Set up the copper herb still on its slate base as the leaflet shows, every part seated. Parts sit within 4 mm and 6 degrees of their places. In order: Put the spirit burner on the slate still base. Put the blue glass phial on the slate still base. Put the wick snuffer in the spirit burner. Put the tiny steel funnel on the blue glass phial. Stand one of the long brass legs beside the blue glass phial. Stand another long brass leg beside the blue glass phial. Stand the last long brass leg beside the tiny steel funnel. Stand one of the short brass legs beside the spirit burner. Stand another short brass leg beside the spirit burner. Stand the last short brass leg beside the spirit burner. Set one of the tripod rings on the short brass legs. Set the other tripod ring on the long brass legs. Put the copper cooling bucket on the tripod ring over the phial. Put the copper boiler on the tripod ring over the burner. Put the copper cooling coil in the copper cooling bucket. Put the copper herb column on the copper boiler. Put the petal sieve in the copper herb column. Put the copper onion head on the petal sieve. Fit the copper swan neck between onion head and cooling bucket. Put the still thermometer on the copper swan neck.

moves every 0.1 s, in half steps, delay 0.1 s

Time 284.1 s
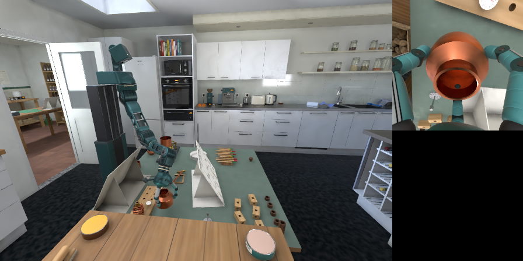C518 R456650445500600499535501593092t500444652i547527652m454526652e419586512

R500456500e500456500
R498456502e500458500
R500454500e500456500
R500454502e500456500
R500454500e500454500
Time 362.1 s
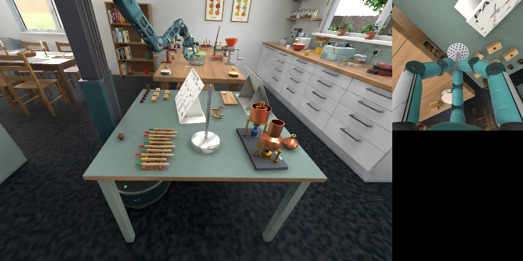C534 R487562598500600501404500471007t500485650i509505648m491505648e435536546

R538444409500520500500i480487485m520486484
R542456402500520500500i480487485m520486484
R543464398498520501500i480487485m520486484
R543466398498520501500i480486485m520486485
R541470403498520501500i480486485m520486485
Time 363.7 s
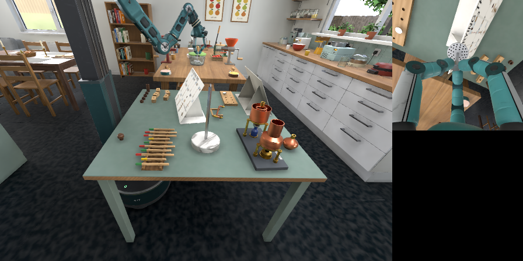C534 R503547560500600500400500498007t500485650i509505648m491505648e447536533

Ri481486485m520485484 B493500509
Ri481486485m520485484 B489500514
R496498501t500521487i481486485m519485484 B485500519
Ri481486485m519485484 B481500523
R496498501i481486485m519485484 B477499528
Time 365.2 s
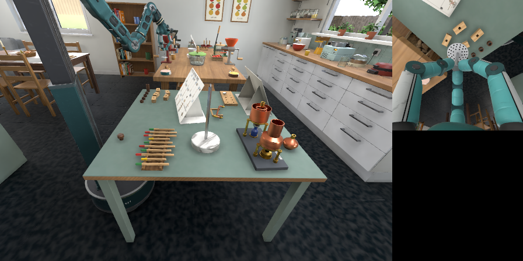C534 R427547585500600500409500459007t500485649i509505648m491505648e386536539

Ri481485485m519485484 B442496570
Ri481485485m519485484 B439496573
R499498498i481485485m519485484 B437495575
R499498498i481485485m519484484 B435495579
Ri481485485m519484484 B433495581
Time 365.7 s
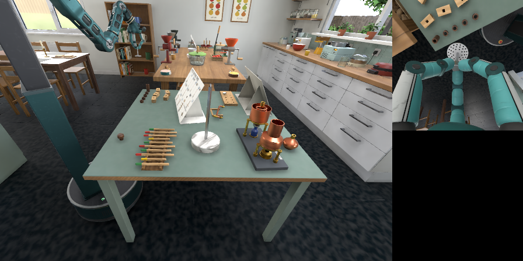C534 R373547585500600500423500437007t500485649i509505648m491505648e345536529

Ri481485485m519484484 B431495582
Ri481485485m519484484 B430494585
Ri481485485m519484484 B428494587
Ri481485485m519484484 B427494588
Ri481485485m519484484 B426493589
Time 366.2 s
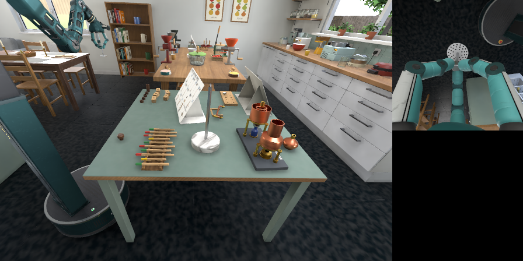C534 R319547569500600500443500418007t500485649i509505648m491505648e304536505

Ri481485485m519484485 B425493591
Ri481485485m519484485 B424493590
Ri482485485m519484485 B424493590
Ri482485485m519484484 B424493591
R502500499499498502500i482485485m519484484 B424493591
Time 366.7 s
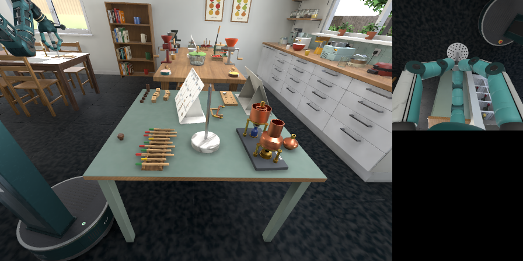C534 R263547532500600500472500404007t500485649i509505648m491505649e270536466

Ri482485485m519484484 B424493591
Ri482485485m519484484 B424493591
Ri482485485m519484484 B425493590
Ri482485485m519484484 B426493589
Ri482485485m519484484 B427493587
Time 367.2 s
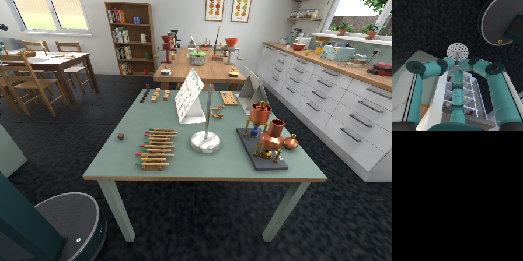C534 R222547478500600499506499400007t500485649i509505648m491505648e250536418

Ri482485485m518484484 B428493585
R504498501i482485485m518484484 B430494583
Ri482485485m518484484 B431494580
Ri482485486m518484485 B432494578
Ri482485486m518484485 B434495576
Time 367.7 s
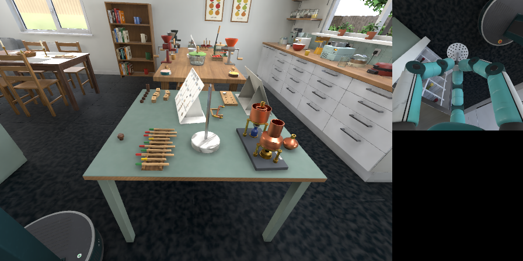C534 R201547412500600499539499408007t500485649i509505648m491505648e247536370

Ri482485486m518484485 B437495572
Ri482485485m518484484 B439495569
R501500504i482485485m518484484 B442496567
Ri482485485m518484485 B445496562
Ri482485485m518484485 B447497560
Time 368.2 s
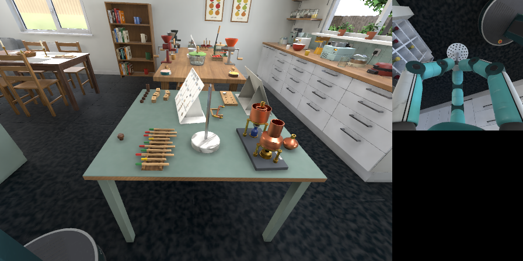C534 R201547358500600499562499422007t500485649i509505648m491505648e256536330

Rt500522486i482485485m518484485 B449497557
R501500502i482485485m518484485 B452497552
Ri482485485m518484485 B456498550
Ri482485485m518484485 B459498544
R501500504500502500500i482485485m518484485 B463499541
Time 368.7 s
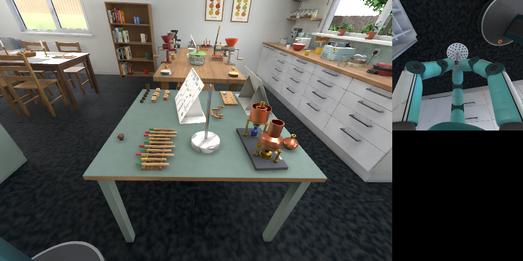C534 R210547318500600499577500436007t500485649i509505648m491505648e270536301

Ri482485485m518484485 B466499538
Ri482485485m518484485 B469499533
Ri482485485m518484485 B472499530
Ri482485485m518484485 B477500524
R499500502i482485485m518484485 B481500520
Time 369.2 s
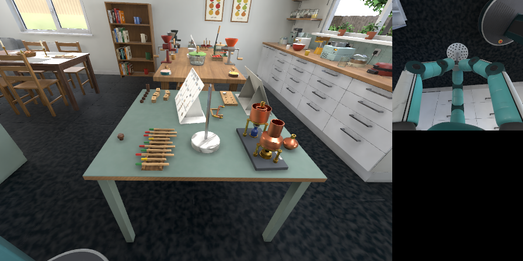C534 R220547295500600500583500445007t500485649i509505648m491505648e282536285

Ri482485485m518484485 B484500517
R496502505i482485485m518484485 B487500515
Ri482485485m518484485 B492500511
Ri482485485m518484485 B496500507
Ri482485485m518484485 B498500504
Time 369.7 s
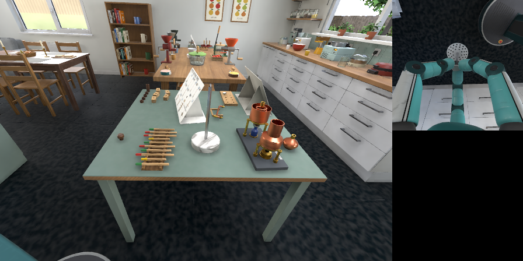C534 R226547287500600499586500449007t500485649i509505648m491505648e287536280

Ri482485485m518484485 B496500504
Ri482485485m518484485 B491500505
Ri482485485m518484485 B486500505
Ri482485485m518484485 B481500505
Ri482485485m518484485 B477500505
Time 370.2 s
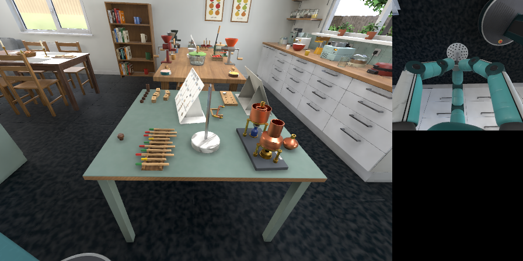C534 R228548283501600499587499450007t500485649i509505648m491505648e292536276

Ri482485485m518484485 B472500506
Ri482485485m518484485 B467500507
Ri482485485m518484485 B462500509
Ri482485485m518484485 B458500511
Ri482485485m518484485 B454500513
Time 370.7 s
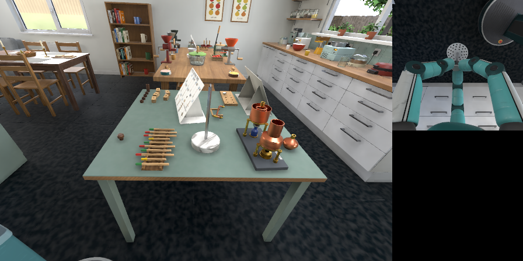C534 R246548272501600499589499453007t500485649i509505648m491505648e308536268

Ri482485485m517484485 B450500515
Ri482485485m517484485 B446499517
Ri483485485m517484485 B443499518
Ri483485485m517484485 B439499518
Ri483485485m517484485 B436499518
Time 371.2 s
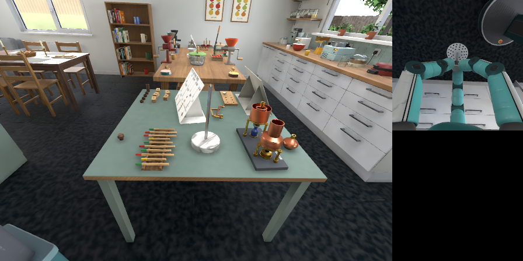C534 R269547257500600499591499458007t500485649i509505648m491505648e334536255

Ri483485486m517484485 B433499521
R502498499i483485486m517484485 B431499521
Ri483485486m517484485 B428499522
Ri483485486m517484485 B426499523
Ri483485486m517484485 B424498524
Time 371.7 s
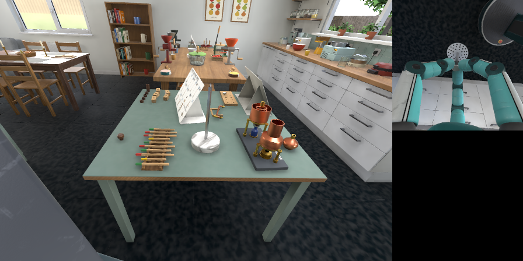C534 R304547238500600500594499465007t500485649i509505648m491505648e369536241

Ri483485486m517484485 B423498524
Ri483485486m517484485 B422498524
Ri483485486m517484485 B421498523
Ri483485486m517484485 B420498524
Ri483485486m517484485 B419498523
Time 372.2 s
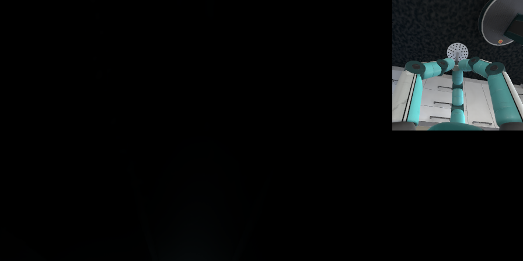C534 R349547218500600500597499474007t500485649i509505648m491505648e410536228

Ri483485486m517484486 B420498524
Ri483485486m517484486 B420498524
Ri483485486m517484485 B421498524
Ri483485486m517484485 B421498523
Ri483485486m517484485 B423498523
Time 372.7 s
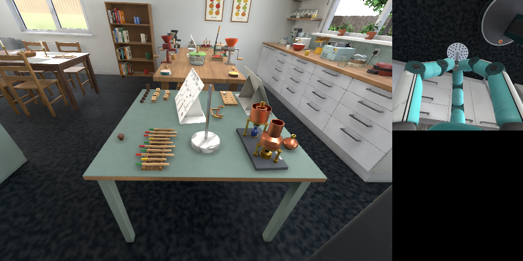C534 R392547204500600500598499483007t500485649i509505648m491505648e452536219

Ri483485486m517484485 B424498522
Ri483485486m517484485 B426499521
Ri483484486m517484485 B428499521
Ri483484486m517484485 B431499521
Ri483484486m517483485 B433498522
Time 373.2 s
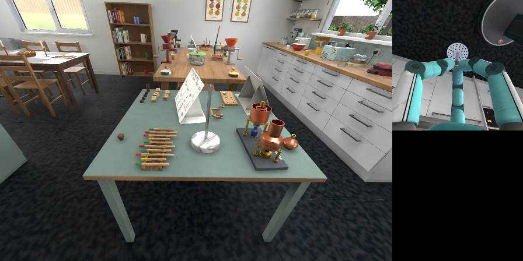C534 R429547195500600500599500490007t500485649i509505648m491505648e492536214

Ri483484486m517483485 B436499519
Rt500523485i483484486m517483485 B439499518
Ri483484486m517483485 B442499516
Ri483484486m517483485 B446499517
R498500501i483484486m517483485 B450499515
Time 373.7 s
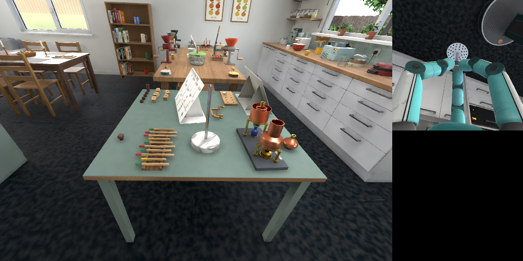C534 R464547189500600500600500496007t500485649i509505648m491505648e524536212

Ri483484486m517483485 B454499514
Ri483484486m517483485 B458499512
Ri483484486m517483485 B463499510
Ri483484486m517483485 B467500509
Ri483484486m517483485 B471500508
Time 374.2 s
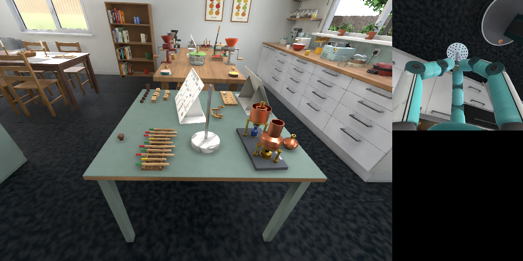C534 R489547186500600500600500501007t500485649i509505648m491505648e546536212

Ri483484486m517483485 B476500507
Ri483484486m517483485 B481500506
Ri483484486m517483485 B486500504
Ri483484486m517483485 B491500504
Ri483484486m517483485 B495500503
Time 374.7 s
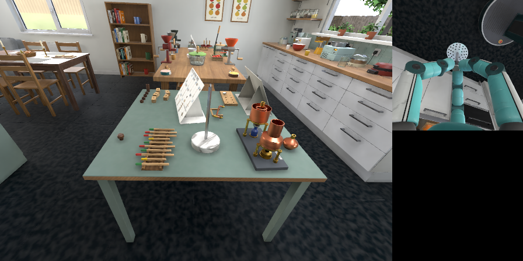C534 R500547186500600500600500503007t500485649i509505648m491505648e556536213

Ri483484486m517483485 B497500504
Ri483484486m517483485 B495500507
Ri483484486m517483485 B490500511
Ri483484486m517483485 B484500515
Ri483484486m517483485 B479499519
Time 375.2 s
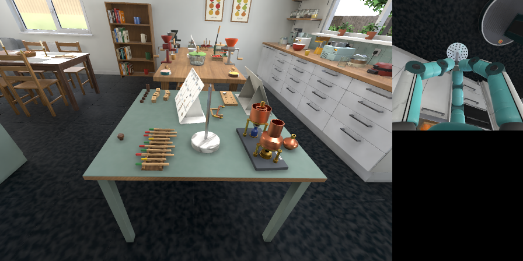C534 R504548183501600500600499505007t500485649i509505648m491505648e561536212

Ri483484486m517483485 B475499524
Ri483484486m517483485 B470499527
R502500501i483484486m517483485 B465499529
Ri483484486m517483485 B461499534
R504498501i484484486m517483485 B457498539
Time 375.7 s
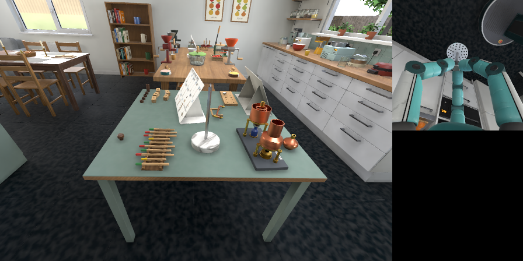C534 R525548176501600500599499515007t500485649i509505648m491505648e580536210

Ri484484486m517483485 B452498545
Ri484484486m517483485 B448498548
R504498501i484484486m517483485 B445497551
Ri484484486m517483485 B442497555
Ri484484486m517483485 B438497557
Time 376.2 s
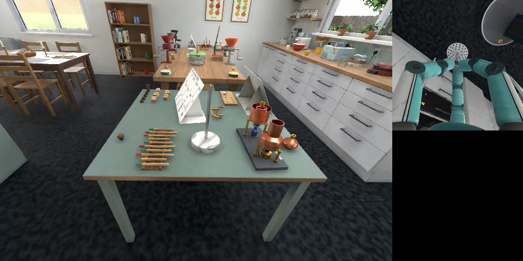C534 R569547167501600500594499533007t500485649i509505648m491505648e613536210

Ri484484486m517483485 B434496559
R501498502i484484486m517483485 B432496564
Ri484484486m517483485 B429496566
Ri484484486m517483485 B427495567
Ri484484486m517483485 B425495570
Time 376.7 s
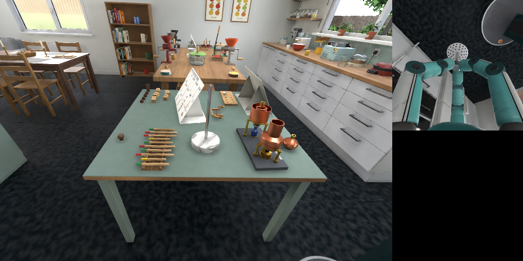C534 R616547167501600500586499551007t500485649i509505648m491505648e655536220

R501498502i484484486m517483485 B424495571
Ri484484486m517483485 B423495571
Ri484484486m517483485 B422494573
Ri484484486m516483485 B421494574
Ri484484486m516483485 B420494574
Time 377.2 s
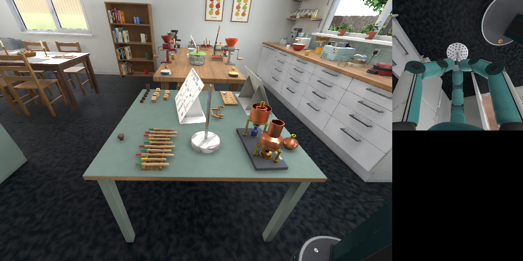C534 R675547180501600500569499572007t500485649i509505648m491505648e699536242

Ri484484486m516483485 B420494573
Ri484484486m517483485 B420494573
Ri484484486m517483485 B420494573
Ri484484486m517483485 B422494571
Ri484484486m516483485 B423494570
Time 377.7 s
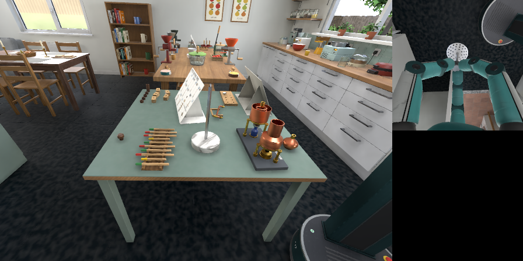C534 R735547214500600500546500589007t500486649i509505648m491505648e737536276

Ri484484486m516483485 B424495568
R496500499i484484486m516483485 B426495566
Ri484484486m516483485 B428495565
Ri484484486m516483486 B430495563
Ri484484486m516483486 B433496559
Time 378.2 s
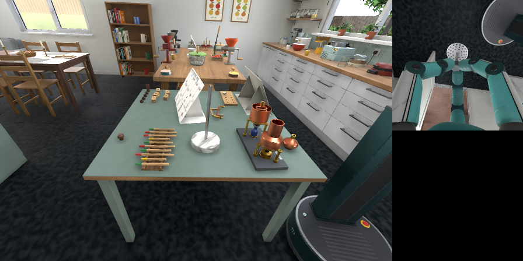C534 R772547250500600500524499597007t500486649i509505648m491505648e762536315

Ri484484486m516483486 B436496556
Ri484484486m516483486 B439497554
Ri484484486m516483486 B442497551
Ri484484486m516483486 B446497547
Ri484484486m516483486 B449498544
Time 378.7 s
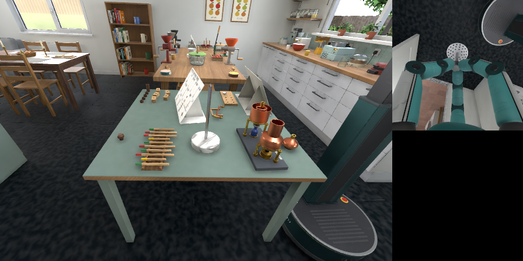C534 R798547290500600500504500600007t500486649i509505648m491505648e776536351

Ri484484486m516483486 B453498539
R497500497i484484486m516483486 B457498536
Ri484484486m516483486 B462499533
Ri484484486m516483486 B467499527
Ri484484486m516483486 B471499523
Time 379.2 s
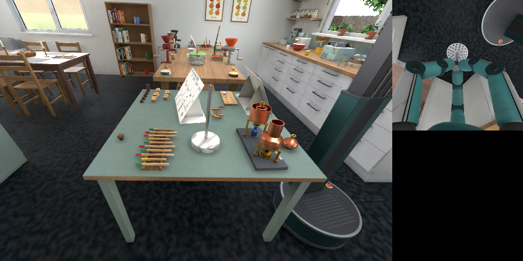C534 R811547322500600500489500599007t500486649i509505648m491505648e780536376

Ri484484486m516483486 B476500520
Ri484484486m516483486 B481500514
R499502498i484484486m516483486 B486500511
R499502496i484484486m516483486 B490500509
Ri484484486m516483486
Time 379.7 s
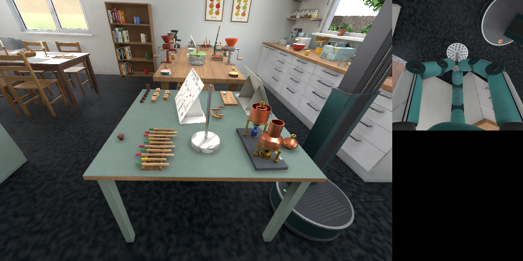C534 R815547337500600500483500599007t500486649i509505648m491505648e780536388

Ri484484486m516483486 B497500501
Ri484484486m516483486 B494500493
Ri484484486m516483486 B488500484
Ri484484486m516483486 B482500472
R494496507i484484486m516483486 B476501462
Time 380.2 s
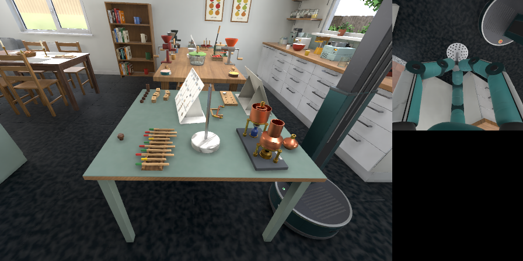C534 R811548337500600501486499599007t500486649i509505648m491505648e777536391

R495496505i484484486m516483486 B471501452
Ri484484486m516483486 B466502443
Ri484484486m516483486 B461503436
R498500499i484484486m516483486 B457503429
Ri484484486m516483486 B454504425
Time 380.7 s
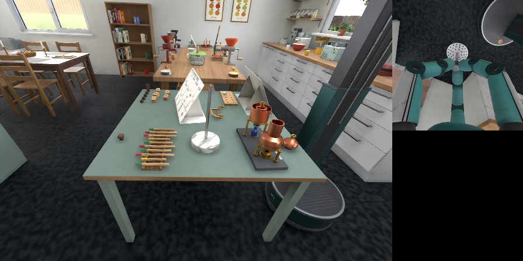C534 R787548342500600501503499600007t500486649i509505648m491505648e761536401

Ri484484486m516483486 B450504420
Ri484484486m516483486 B447505416
Ri484484486m516483486 B445505415
Ri484484486m516483486 B444506412
Ri484484486m516483486 B443506413
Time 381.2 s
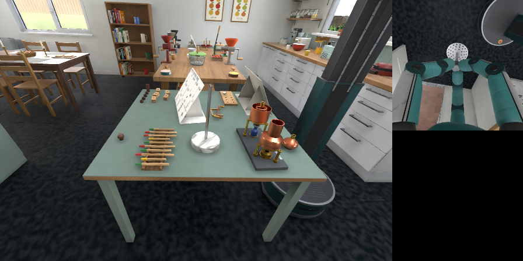C534 R746547361501600500534499594007t500486649i509505648m491505648e742536423

Ri484484486m516483486 B443506413
Ri484484486m516483486 B443505416
Ri484484486m516483486 B444505417
Ri484484486m516483486 B446505419
Ri484484486m516483486 B448505421
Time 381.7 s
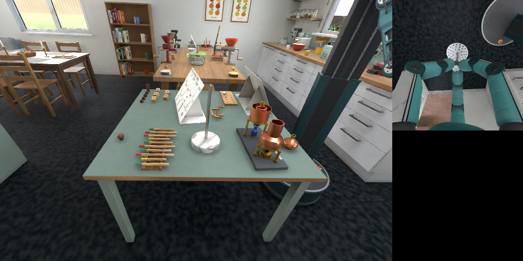C534 R715547391501600500561499579007t500486649i509505648m491505648e730536451

R501500498i484484486m516483486 B451504427
Ri484484486m516483486 B455504433
Ri484484486m516483486 B459503439
R501500496i484484486m516483486 B463503445
Ri484484486m516483486 B468503453
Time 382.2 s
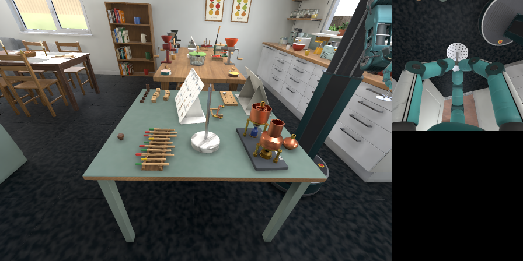C534 R699547417501600500577499564007t500486649i509505648m491505648e727536475

Ri484484486m516483486 B473502460
Ri484484486m516483486 B479502470
R501502496i484484486m516483486 B484502479
Ri484484486m516483486 B490501486
Ri484484486m516482486 B497501494
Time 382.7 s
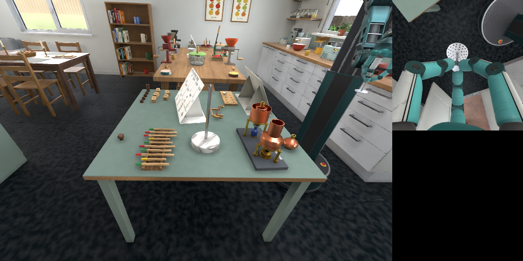C534 R694547434501600500585500553007t500486649i509505648m491505648e728536485

Ri484484486m516482486 B507501491
Ri484484486m516482486 B520501477
Ri484484486m516482486 B534500458
R489504495i484484486m516482486 B547498440
Ri484484486m516482486 B557497429
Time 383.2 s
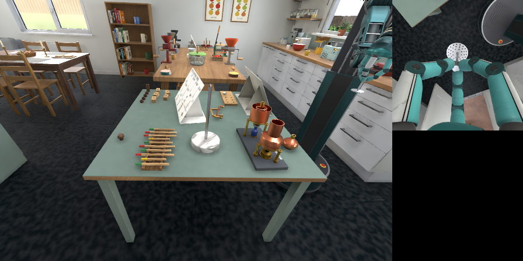C534 R678547432500600500588500547007t500486649i509505648m491505648e714536481

R488504499i484484486m516482486 B563496424
Ri484484486m516482486 B566495423
Ri484484486m516482486 B565495424
Ri484484486m516482485 B560495430
Ri484484486m516482485 B552495440
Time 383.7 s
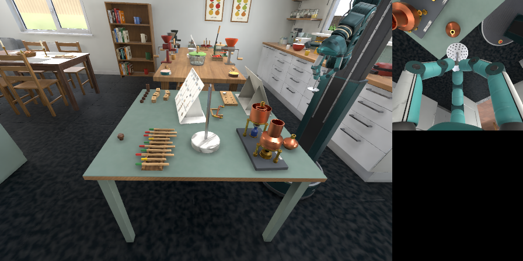C534 R629548437501600500596499527007t500486649i509505648m491505648e674536477

Ri484484486m516482486 B541496452
Ri484484486m516482486 B528497469
Ri484484486m516482485 B513498487
R513494499i484484486m516482485
Ri484484486m516482485
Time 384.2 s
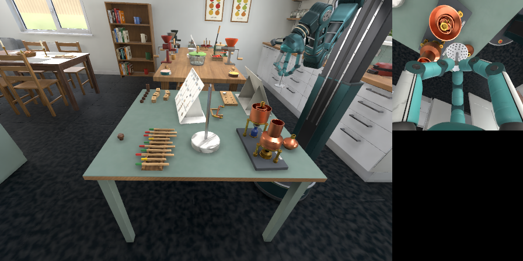C534 R604548445501600500599499515007t500486649i509505648m491505648e657536478

Ri484484486m516482485
Ri484484486m516482485
Ri484484486m516482485
Ri484484486m516482485
Ri484484486m516482485
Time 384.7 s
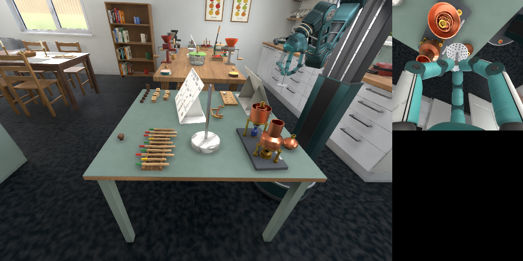C534 R606547444501600500599499515007t500486649i509505648m491505648e658536478

Ri484484486m516482485
Ri484484486m516482485
Ri484484486m516482485
R495504495500498500500i484484486m516482485 B500500500
R492512483500496500500i484484486m516482485
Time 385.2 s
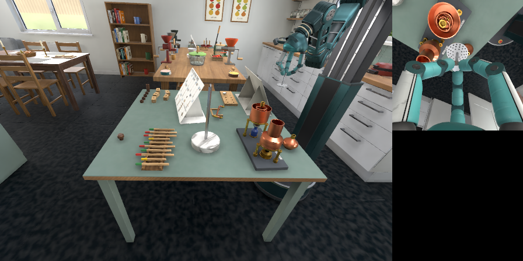C534 R606548444501600500599500515007t500486649i509505648m491505648e658536478

R490522462500492500500i484484486m516482485
R484534438500486500500i484484486m516482485
R479546419500482500500i484484486m516482485
R473552410499478502500i484484486m516482485
R472556405499478502500i484484486m516482485
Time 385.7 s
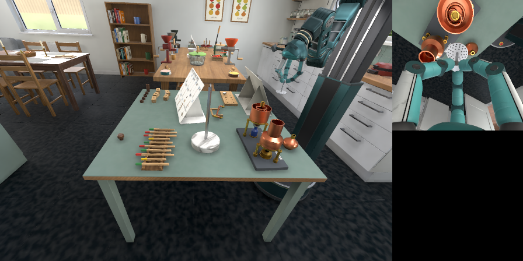C534 R602556431501600501597499526007t500486649i509505648m491505648e657533473

R471556403498478501500i484484486m516482485
R475554408498478501500i484484486m516482485
R477552419497480503500i484484486m516482485
R482544437497484503500i484484486m516482485
R490534462i484484486m516482485
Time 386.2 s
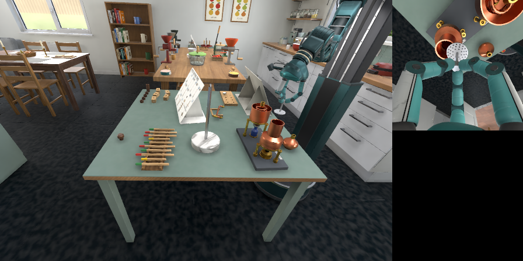C534 R595570408500600501590499543007t500486649i509505648m491505648e654523463

R495520482498496501500i484484486m516482485
Ri484484486m516482485
Ri484484486m516482485
Ri484484486m516482485
Ri484484486m516482485
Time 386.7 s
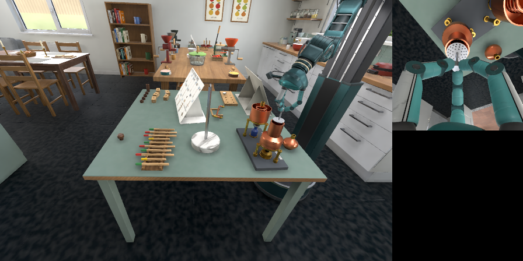C534 R594573405500600500589500546007t500486649i509505648m491505648e653522462

R500502500i484484486m516482485
R500504500499500502500i484484486m516482485
R501508502499500504500i484484486m516482485
R502510501499500504500i484484486m516482485
R502510501i484484486m516482485
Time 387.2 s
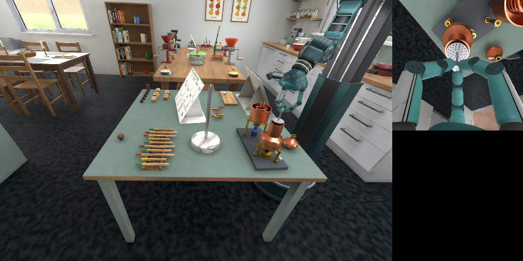C534 R594575405498600499589502546007t500486649i509505648m491505648e654523463

R502512501499500502500i484484486m516482485
R502512501i484484486m516482485
R500512500i484484486m516482485
R498510499i484484486m516482485
R499512502i484484486m516482485
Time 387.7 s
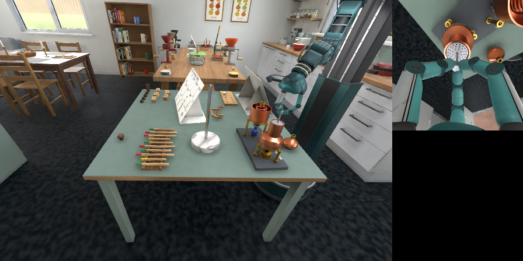C534 R594578405497600499589503546007t500486649i509505648m491505648e655524463

R500510500i484484486m516482485
R500512500i484484486m516482485
R500512500i484484486m516482485
R500512500i484484486m516482485
R500510500i485484486m516482485
